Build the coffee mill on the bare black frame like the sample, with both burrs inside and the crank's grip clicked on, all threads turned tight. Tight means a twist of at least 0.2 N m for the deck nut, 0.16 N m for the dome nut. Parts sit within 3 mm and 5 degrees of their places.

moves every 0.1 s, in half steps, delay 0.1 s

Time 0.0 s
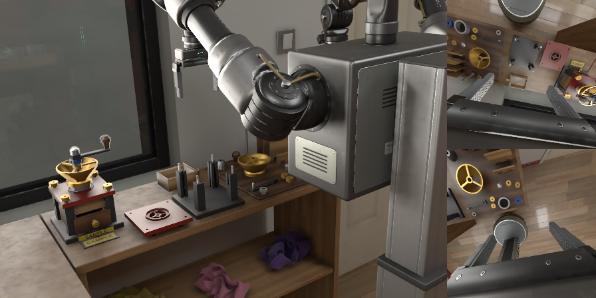C520 R581597625500600500583500555110e642517623 L478588595500600500416500445110e473511532

hold
R500494500 L500494500
R500480500e500482500 L500480500e500482500
R500464500e500464500 L501464498e500464500
R501452498e500454500 L501452498e501454498
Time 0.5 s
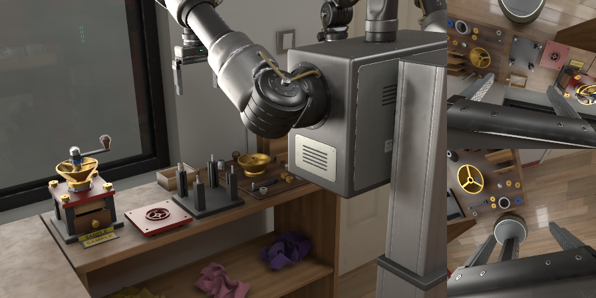C520 R581594625500600500583500555110e642516623 L478585595500600500416500445110e473510532

R501450498e501454498 L499450497e503454499
R500450500e501454498 L500450500e503454499
R500462500e499458502 L500462500e497460501
R500480500e498472504 L500480500e495472502
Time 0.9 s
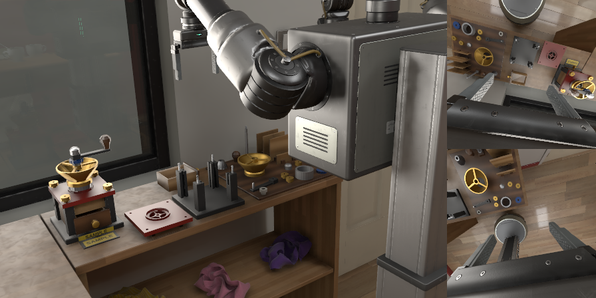C520 R581583625500600500583500555110e642506623 L478574595500600500416500445110e474500532

hold
hold
hold
hold
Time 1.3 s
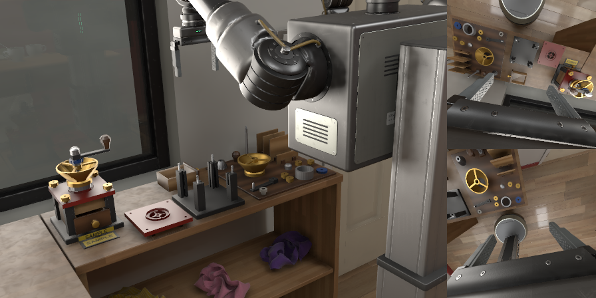C520 R581582625500600500583500555110e642503623 L478573595500600500417500445110e473496532

hold
B500500498
B500500492
B500500483
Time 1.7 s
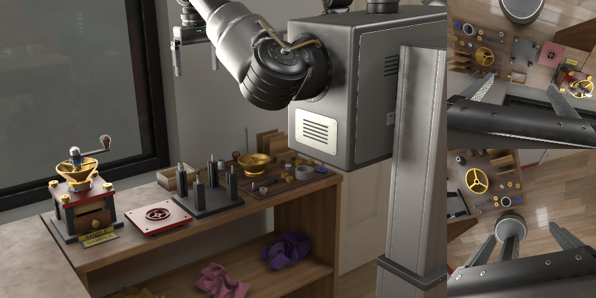C520 R582582625500600500584500555110e642503623 L478573595500600500416500445110e473496532

B500500474
R504500500 L505498503 B500500466
B500500458
B500500451
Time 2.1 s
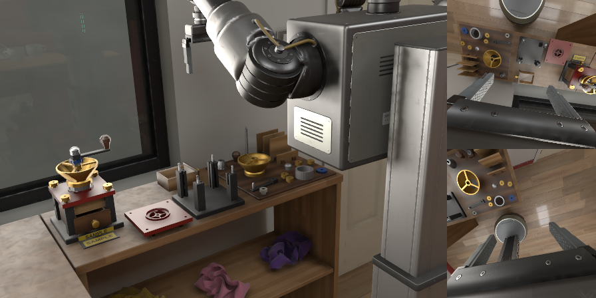C520 R593582625500600500588500548110e652502619 L488573604500600500412500453110e477496540

B500500445
L500500500 B500500439
B500500434
R503500499 B500500430
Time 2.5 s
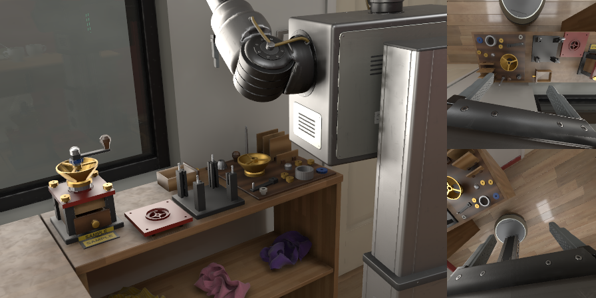C520 R617582621500600500595500531110e672503606 L509573619500600500405500469110e486496558

L504498500 B500500426
B500500422
R501498498 B500500419
B500500419
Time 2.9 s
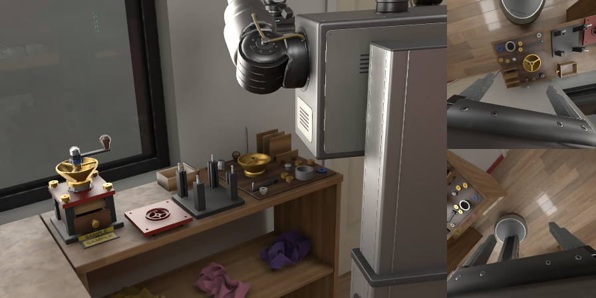C520 R646582611500600500600500509110e695503583 L541573634500600500400500492110e504496578

B500500418
B500500419
B500500420
B500500421
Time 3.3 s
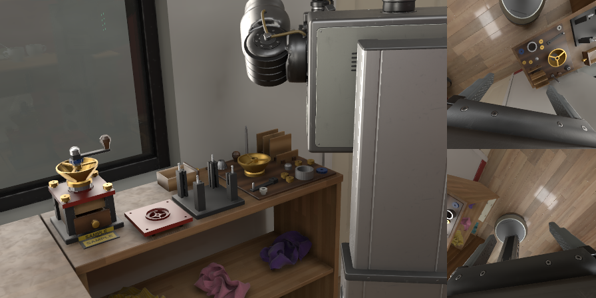C520 R674582592500600500599500484110e715503553 L577573640500600500401500516110e528496596

B500500425
B500500429
B500500434
B500500439
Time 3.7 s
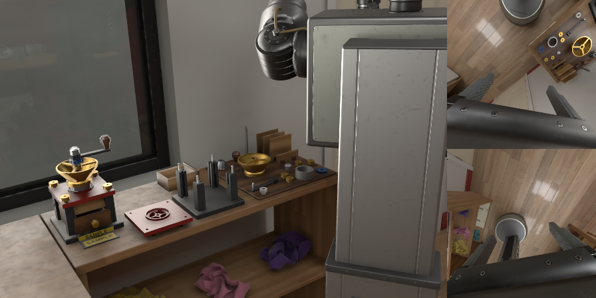C520 R694582569500600500592500462110e726503521 L611573638499600500408499538110e554496606

L496500500 B500500445
B500500451
B500500459
B500500467
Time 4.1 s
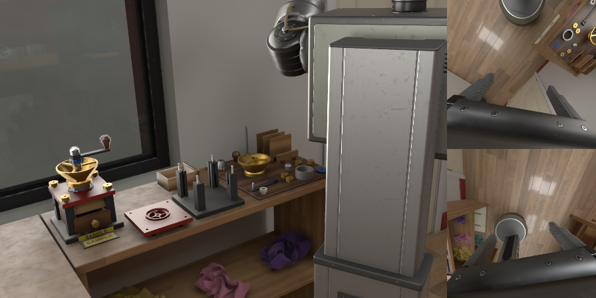C520 R705582550500600500585500447110e729503497 L634573632500600500415499553110e573496610

B500500474
R496500503 L496500503 B500500482
L496500503 B500500491
R498500504 B502500498
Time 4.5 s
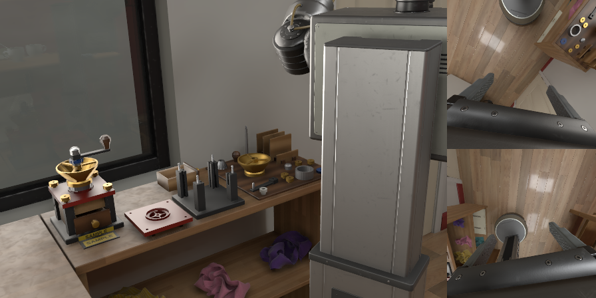C520 R709582542500600500581500442110e728503485 L644573628500600500419499559110e583496610

B510500500
B521500500
B532500500
B541500499
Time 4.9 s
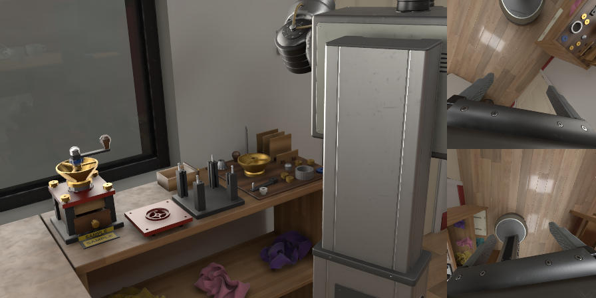C520 R712581546500600500581500441110e731503488 L647572632500600501419500559110e586496614

B550500499
B556500499
B560500499
B563500499
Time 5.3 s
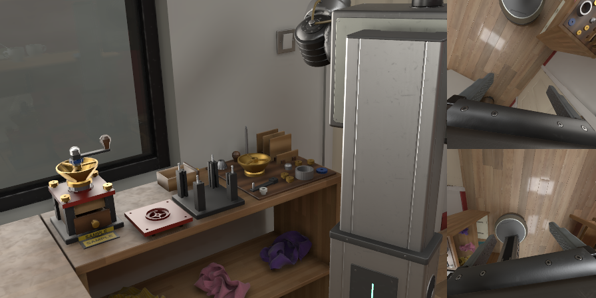C520 R726582565500600500581500441110e743503505 L661573651500600500419500559110e599496631

B564500499
B563500499
B560500498
B555500499
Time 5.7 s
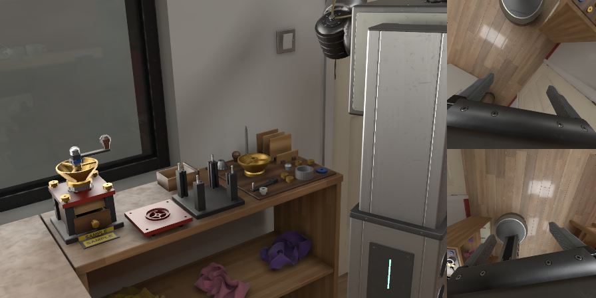C520 R743582587500600500581500441110e760503527 L678573674500600500419500559110e616496653

B548500499
R496496495 B538500499
B529500499
B519500500
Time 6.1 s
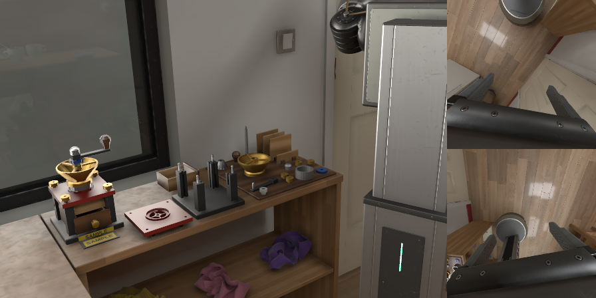C520 R755582603500600499580500441110e772503544 L691573690499600500420500560110e629496671

B508500500
B501500504
B499500511
B500500520
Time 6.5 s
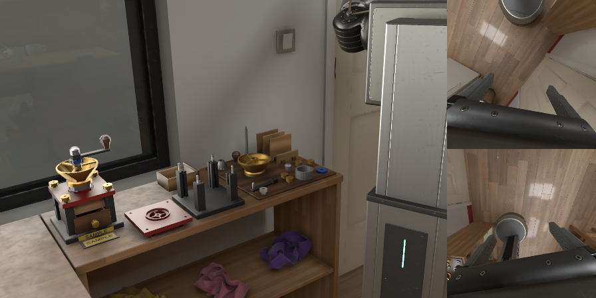C520 R756582606500600500581500441110e775502548 L692573692500600500419499559110e632496675

R498500504 L496502503 B500500529
B500500537
L497502505 B500500544
R497498501 B500500551
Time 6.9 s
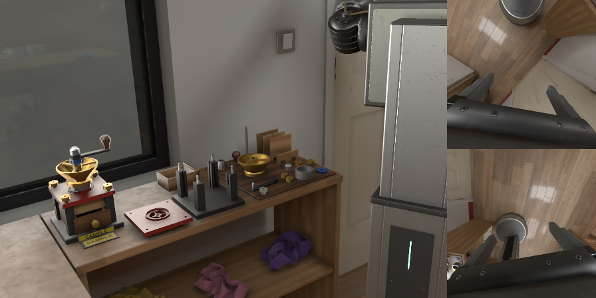C520 R751582618500600500586500449110e775502560 L678573697500600500414499551110e621496674

B500500557
R497500501 L496498498 B500500563
B500500569
B500500573
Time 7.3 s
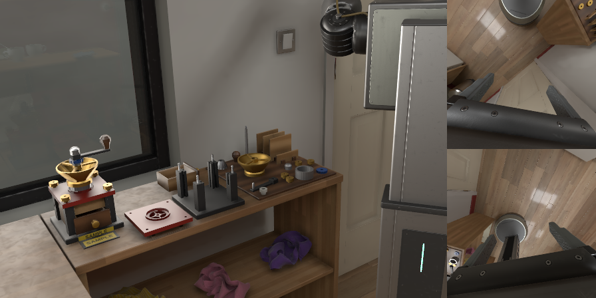C520 R738582638500600500594500465110e773502584 L652573703500600500406499535110e601496671

R497498501 B500500575
B500500579
B500500581
B500500582
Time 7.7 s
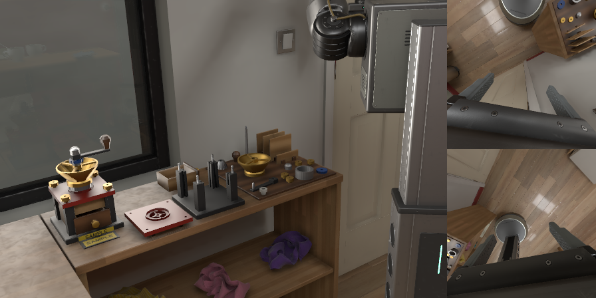C520 R715582661500600500599500488110e762502616 L617573704500600500401500512110e576496661

R498500499 L498500499 B500500581
B500500581
B500500578
B500500576
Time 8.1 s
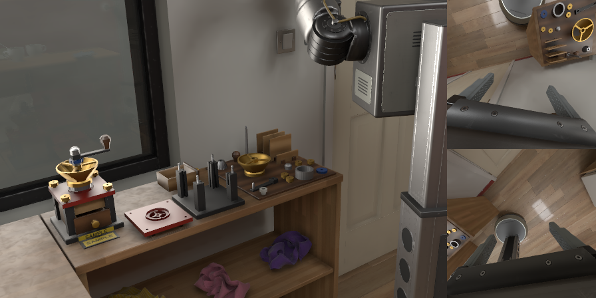C520 R686582678500600500599500513110e743502646 L580573695500600500401500487110e551496643

B500500572
B500500569
B500500563
B500500558
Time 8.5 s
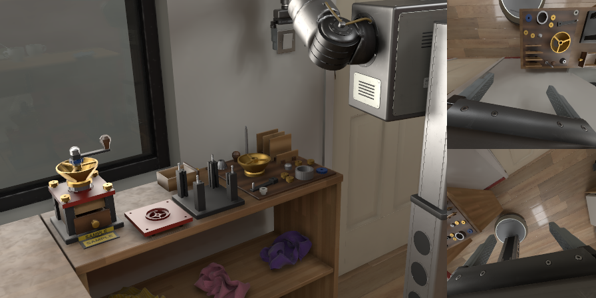C520 R659582687500600500594500534110e720502669 L551573681500600500406500466110e534496623

B500500551
R503500499 L502498501 B500500544
B500500537
B500500528
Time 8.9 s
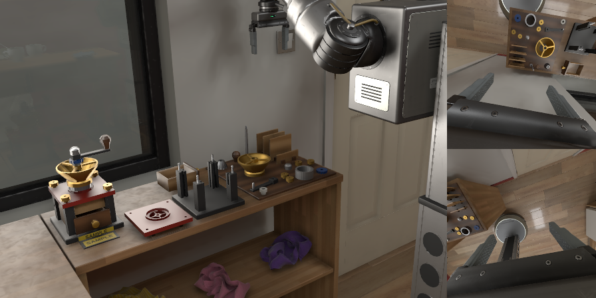C520 R639582689500600500588500548110e701502681 L533573667500600500412500452110e524496607

L504500502 B500500520
R504500500 B500500512
L504500502
hold
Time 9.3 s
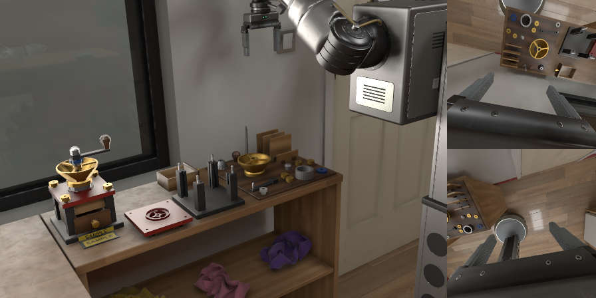C520 R632582689500600500585500553110e693503686 L528573662500600500415500447110e521496600

hold
hold
hold
L489512494500506500494
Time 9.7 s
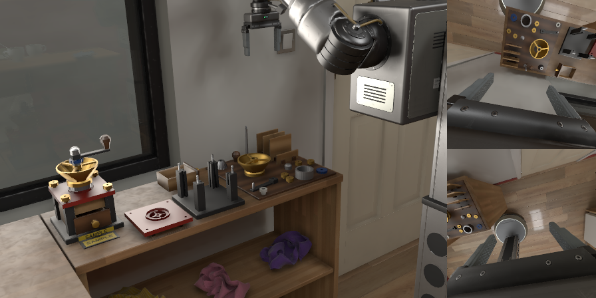C520 R632582689500600500585500553110e693503686 L528573662500600500415500448110e521496600

L477526488501514498500
L457546479501524498500
L439562470500534500500
L430572465500538500500
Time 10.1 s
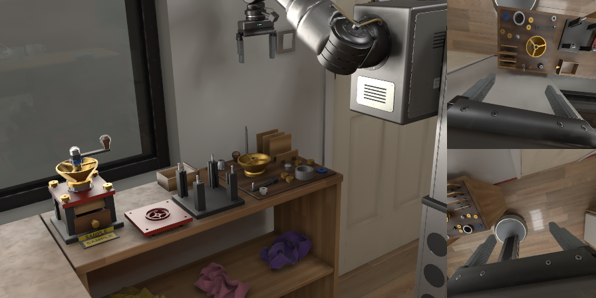C520 R633582690500600500585500553110e693503686 L522580659500600500409500459104e516499598

L428576465500540500500
L430576465502540501500
L432574466502540501500
L432574466500540500500e447556477
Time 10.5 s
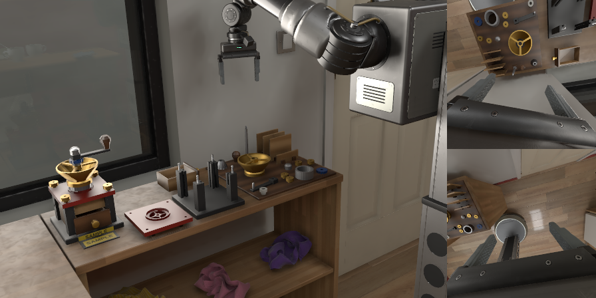C520 R632582689500600500585500553110e693503686 L507596652500600500401500488104e504507592

L430576465500540500500e447566477
L429576467500540500500e450566474
L427576466502540501500e458560473
L432574466502540501500e462560473
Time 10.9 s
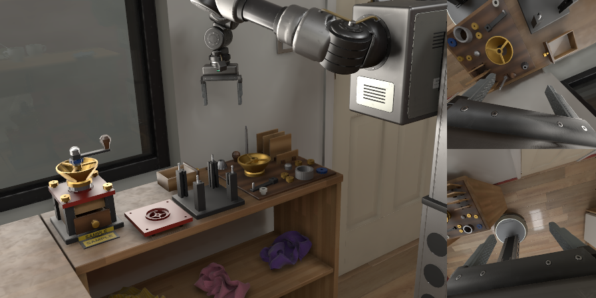C520 R632582689500600500585500553110e693503686 L492613645501600500402501518104e493519587

L433574465501542503500e464568474
L432574466501542503500e471562478
L430576465500540500500e476562481
L430574465500540500500e482558484
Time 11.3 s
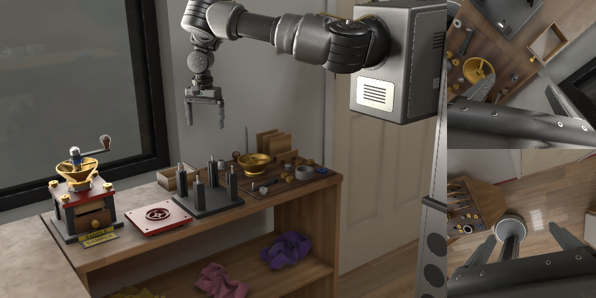C520 R632582689500600500585500553110e693503686 L477629637500600500412500547104e486533582

L430574465502540501500e484562483
L430574465502540501500e487560486
L432572466501540503500e493560492
L439568470501536503500e499556497
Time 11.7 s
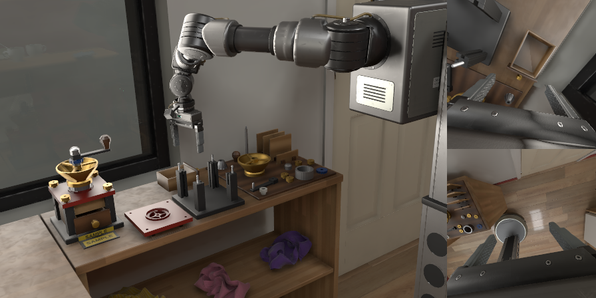C520 R632582689500600500585500553110e693502686 L462645630501600500429500570104e482546579

L450558476500530500500e506548505
L463536485500522500500e507536508
L476524490501514503500e502528501
L489510494501506503500
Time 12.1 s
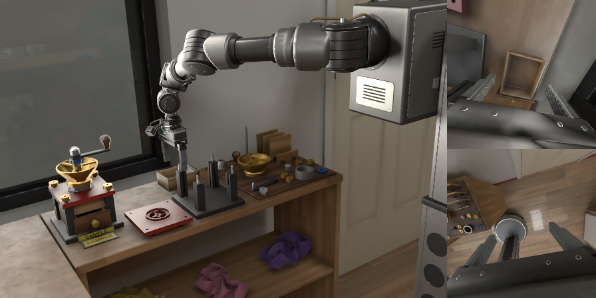C520 R632582689500600500585500553110e693502686 L452656625501600500444500583104e483556580

hold
L500498500500500500500
hold
hold
hold
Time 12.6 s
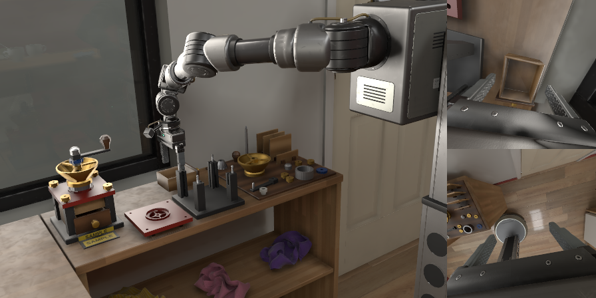C520 R632582689500600500585500553110e693503686 L451656625500600500446500584104e483558579

hold
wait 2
L504510500
L507522499
L505530498
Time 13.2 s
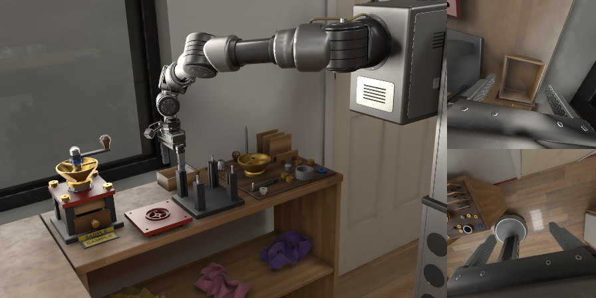C520 R632582689500600500585500553110e693503686 L452658625500600500446500584104e483558579

L500532500
L500526500
L500516500
L500506500
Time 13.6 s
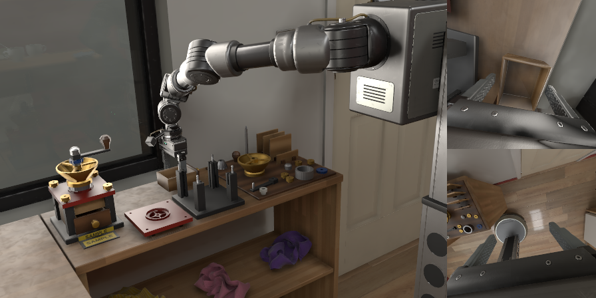C520 R632582689500600500585500553110e693503686 L452664625500600500446500584104e485563581

hold
hold
L498500499500500500460
L500500500500500500460
L500500500500500500460
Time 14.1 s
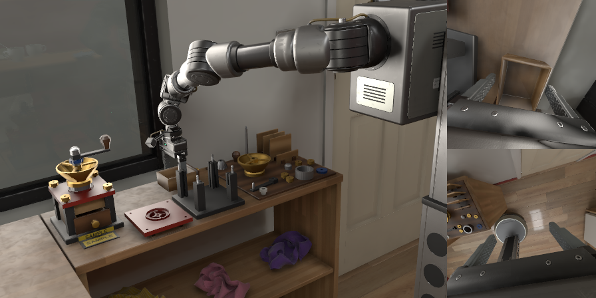C520 R632582689500600500585500553110e693503686 L452664625500600500446500584104e485564581

hold
L500500500500500500460
L501500498500500500490
L501500498500500500490
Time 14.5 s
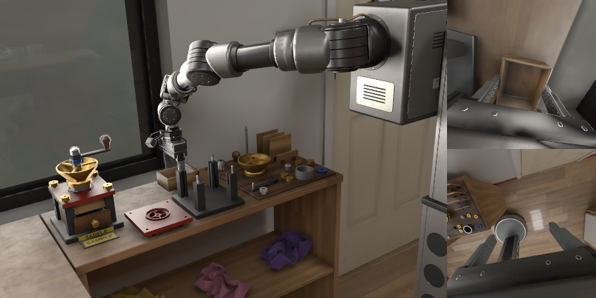C520 R632582689500600500585500553110e693503686 L452664625500600500446500584083e485564581

L500500500500500500490
hold
hold
hold
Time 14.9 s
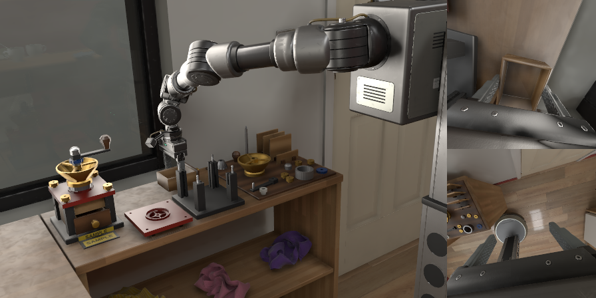C520 R632582689500600500585500553110e693503686 L452664625500600500446500584083e485564581

hold
L500482500
L500460500
L500428500
L505404496500504500500
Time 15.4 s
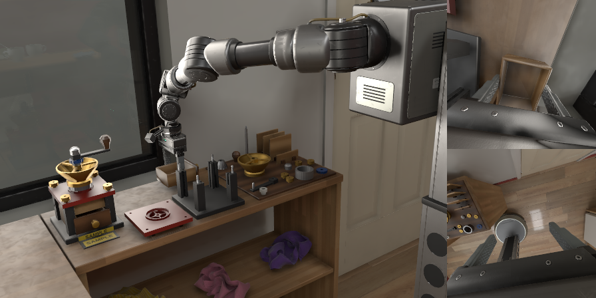C520 R632582690500600500585500553110e693503686 L452659625500600500446500584083e484561580

L515396481500522500500
L528404465498540499500e474416437
L536416449499556497500e477424427
L542430441499566497500e482436423
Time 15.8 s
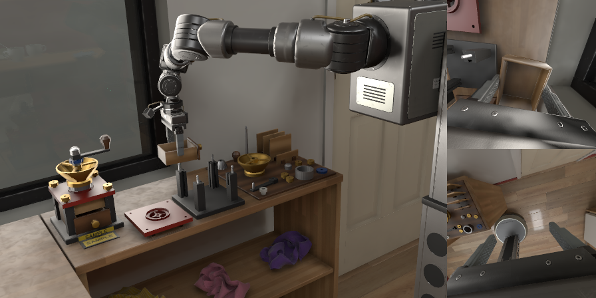C520 R632582690500600500585500553110e693503686 L456638620499600500464500593083e479545570

L544444437500570500500e486448420
L546454438500572500500e490460425
L546468438500572500500e493470431
L547484437498572499500
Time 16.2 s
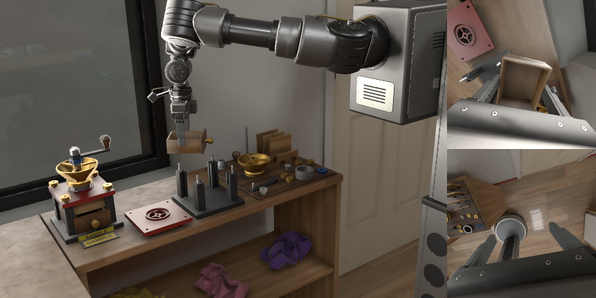C520 R632582689500600500585500553110e693503686 L465627607499600501515500599083e475534553

L546494438498570499500
L546498438499570497500
L546500438501570498500
L542506441500566500500
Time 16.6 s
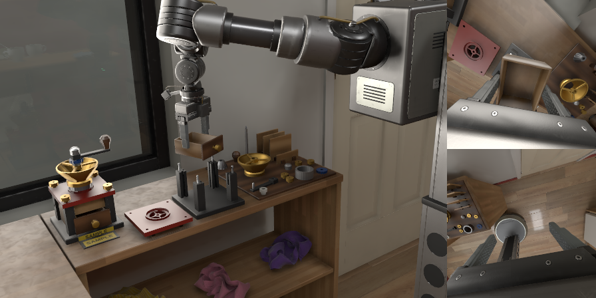C520 R632582689500600500585500553110e693503686 L475625594500600500562500578083e474531539

L533528454500552500500
L522550471498534499500e494534481
L510550485498518499500e494540495
L502536496
